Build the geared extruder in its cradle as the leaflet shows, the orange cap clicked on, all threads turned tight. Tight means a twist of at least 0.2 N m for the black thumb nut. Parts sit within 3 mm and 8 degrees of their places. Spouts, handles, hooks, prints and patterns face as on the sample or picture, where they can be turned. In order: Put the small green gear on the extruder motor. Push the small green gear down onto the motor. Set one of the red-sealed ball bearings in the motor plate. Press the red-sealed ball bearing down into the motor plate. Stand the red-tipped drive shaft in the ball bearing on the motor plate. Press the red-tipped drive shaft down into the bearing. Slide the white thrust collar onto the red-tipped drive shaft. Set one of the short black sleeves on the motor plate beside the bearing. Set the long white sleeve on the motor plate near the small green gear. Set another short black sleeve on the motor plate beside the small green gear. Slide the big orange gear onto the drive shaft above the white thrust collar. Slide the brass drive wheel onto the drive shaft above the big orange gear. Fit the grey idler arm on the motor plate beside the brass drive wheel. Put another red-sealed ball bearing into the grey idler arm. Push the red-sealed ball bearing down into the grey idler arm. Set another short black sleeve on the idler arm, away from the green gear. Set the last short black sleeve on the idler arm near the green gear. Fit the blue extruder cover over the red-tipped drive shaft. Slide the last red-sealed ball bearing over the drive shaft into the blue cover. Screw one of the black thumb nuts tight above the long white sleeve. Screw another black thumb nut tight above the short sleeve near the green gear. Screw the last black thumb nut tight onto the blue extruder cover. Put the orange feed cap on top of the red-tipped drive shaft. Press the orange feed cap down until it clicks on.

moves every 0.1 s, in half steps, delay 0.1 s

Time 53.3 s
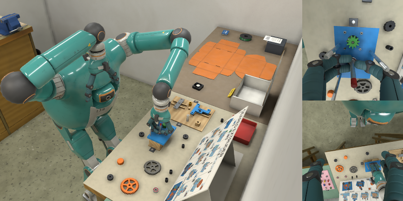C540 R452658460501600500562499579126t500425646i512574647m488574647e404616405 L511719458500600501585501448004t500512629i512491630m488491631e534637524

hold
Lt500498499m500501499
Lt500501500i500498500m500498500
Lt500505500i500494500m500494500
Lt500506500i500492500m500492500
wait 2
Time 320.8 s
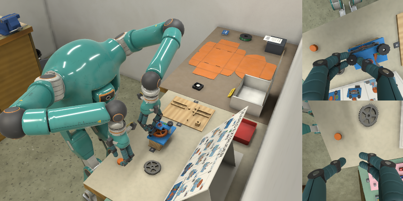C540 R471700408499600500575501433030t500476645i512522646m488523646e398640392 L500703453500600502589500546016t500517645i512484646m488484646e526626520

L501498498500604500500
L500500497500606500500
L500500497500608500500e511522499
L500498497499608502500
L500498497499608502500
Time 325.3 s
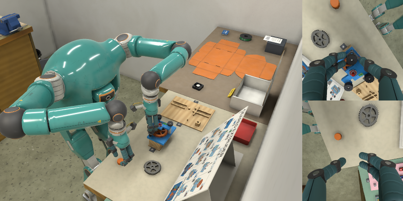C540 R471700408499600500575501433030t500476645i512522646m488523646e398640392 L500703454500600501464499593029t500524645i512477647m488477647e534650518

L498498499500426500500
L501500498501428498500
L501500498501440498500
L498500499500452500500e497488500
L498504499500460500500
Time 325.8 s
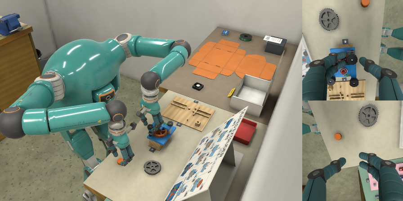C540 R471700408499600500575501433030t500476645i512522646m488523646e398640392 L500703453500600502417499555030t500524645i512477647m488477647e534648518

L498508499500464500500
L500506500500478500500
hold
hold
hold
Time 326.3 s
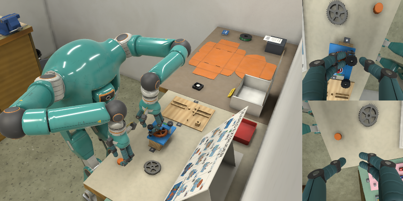C540 R471700408499600500575501433030t500476645i512522646m488523646e398640392 L500704453500600502407499537030t500524645i512477647m488477647e534648518

L500502500t500492500i500508500m500509500
Lt500496499i500502499m500503499
Lt500487496i500510497m500511497
Lt500501500i500505500m500506500
Li500503501m500499500
L500498500498504499500t500490497i500505499m500507498
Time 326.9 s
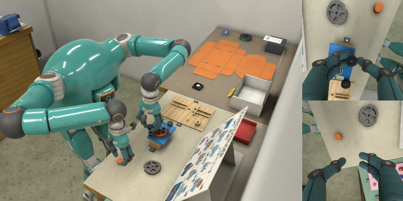C540 R471700408499600500575501433030t500476645i512522646m488523646e398640392 L500704453500600502407499537020t500520645i512484646m488483647e534648518

L500500500497516500500t500476489i500514494m500517493
L500500500499532502500t500468482i500523488m500525488
L500500500500548500500
L500500500500562500500t500470483i500524489m500526488
L500500500500568500500
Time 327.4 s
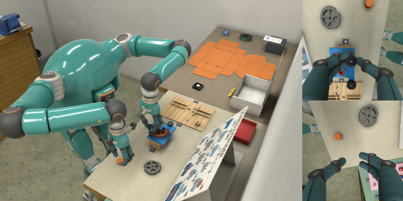C540 R471700408499600500575501433030t500476645i512522646m488523646e398640392 L500704453500600501425499566014t500516644i512485645m488484646e534649519

L500500500500570500500
L498498499500570500500
L498498499500568500500
L498500499500556500500
L498500499500542500500e500498500
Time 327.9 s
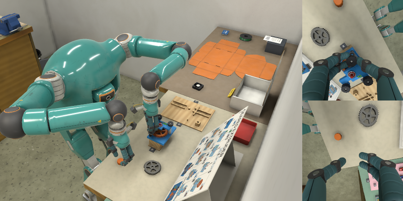C540 R471700408499600500575501433030t500476645i512522646m488523646e398640392 L500704454500600501475499597014t500516644i512485645m488484646e535652518

L498498499500524500500
hold
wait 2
Lt500477489i500518492m500519492
Lt500492497i500507498m500507498
Lt500501500i500499500m500499500
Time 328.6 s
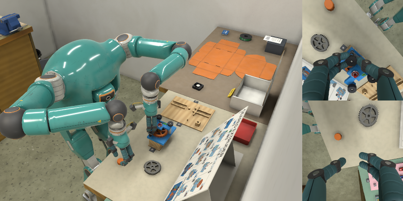C540 R471700408499600500575501433030t500476645i512522646m488523646e398640392 L500704454500600501485499599015t500516644i512485646m488485646e535651518

L498498499500502500500t500502500i500498500m500498500
Lt500502500i500497500m500496500
Lt500502500i500497500m500497500
hold
Lt500501499
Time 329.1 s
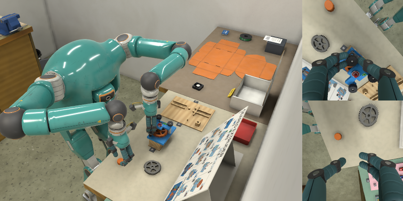C540 R471700408499600500575501433030t500476645i512522646m488523646e398640392 L500704454500600501486499599024t500521644i512480646m488480646e535651518

Lt500501500i500497500m500498500
Lt500502500m500497500
Lt500502501
Lt500502501i500498501
L500500500500496500500
L500500500500480500500
L498500499500458500500
L498500499500434500500
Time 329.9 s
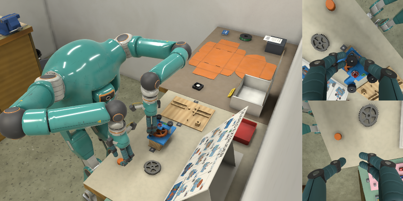C540 R471700408499600500575501433030t500476645i512522646m488523646e398640392 L500704454500600501475499597029t500524645i512477647m488477646e535651518

L500500497500418500500
L501500498500412500500
L500500500500414500500
L500502500500426500500
L500502500500444500500e499488504
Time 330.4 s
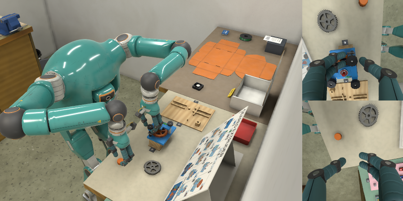C540 R471700408499600500575501433030t500476645i512522646m488523646e398640392 L500704453500600501416499554030t500524645i512477647m488477646e534649518

L500500500500468500500
hold
hold
hold
Lt500496500i500505499m500503500
L500500497499500502500t500488500i500512499m500511500
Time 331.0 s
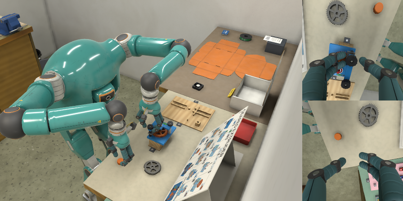C540 R471700408499600500575501433030t500476645i512522646m488523646e398640392 L500704453500600501407499537029t500524645i512477647m488477646e534648518

Lt500489500i500511500
L500500500t500496498i500503499m500503499
Lt500485493i500509496m500511495
L500500500500504500500t500475486i500518491m500520491
L500498500500520500500t500479490i500515494m500517493
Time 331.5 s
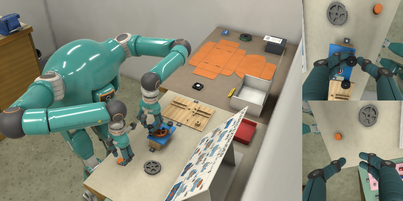C540 R471700408499600500575501433030t500476645i512522646m488523646e398640392 L499704453499600501407499537016t500517645i512485646m488482646e534648519

L500498500500536500500t500478489i500516493m500519492
L500498500500544500500t500476488i500517493m500521491
L500498500500544500500t500473486i500519492m500523490
L498500499500530500500t500471483i500522490m500526488
Lt500469482i500524489m500526488
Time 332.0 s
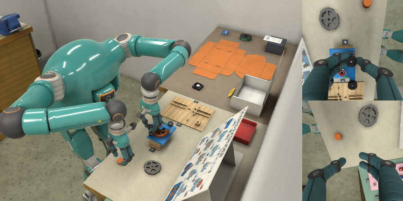C540 R471700408499600500575501433030t500476645i512522646m488523646e398640392 L500704453499600501424499565014t500516645i512486646m488483646e534649518

hold
Li500523489
Lt500476488i500517493m500520492
Lt500492497i500506498m500507498
L500498500t500501500i500499500m500499500
Lt500502500i500498500m500498500
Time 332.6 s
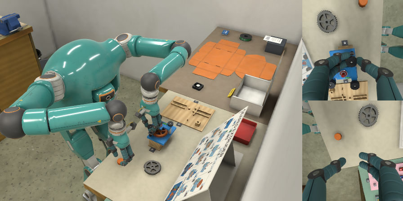C540 R471700408499600500575501433030t500476645i512522646m488523646e398640392 L499704453499600501425499566016t500517645i512486646m488482646e534649518

Lt500502500i500497500m500497500
Lt500503500i500496500m500496500
hold
Lm500499500
Lt500502500i500496500
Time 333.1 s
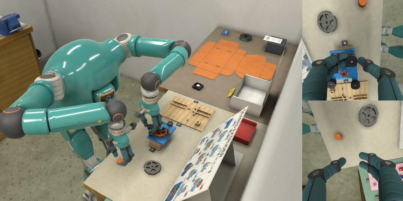C540 R471700408499600500575501433030t500476645i512522646m488523646e398640392 L499704453499600501425499566025t500521645i512481646m488478646e534649518

Lt500502500m500499500
Lt500502500m500499500
Li500498500
L500500500500494500500t500501500
L500500500500462500500
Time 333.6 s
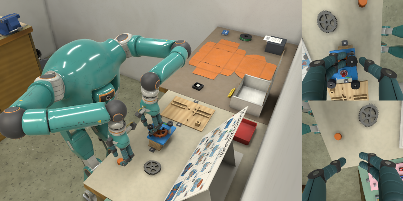C540 R471700408499600500575501433030t500476645i512522646m488523646e398640392 L499704453499600501424499565029t500523645i512478646m488477647e534649518

L501500498500432500500
L500500500500448500500
L500500500500480500500
hold
hold
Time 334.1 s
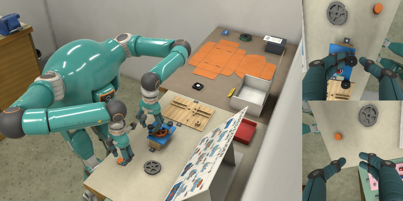C540 R471700408499600500575501433030t500476645i512522646m488523646e398640392 L500704453499600501407499537030t500524645i512477646m488477647e534648518

L500500500t500496500i500503500m500504500
Lt500489500i500511500m500512500
L500500503t500489500
Lt500497499i500502500m500503499
Lt500486493i500508496m500511495
L500502500503504500500t500474486i500517492m500520490
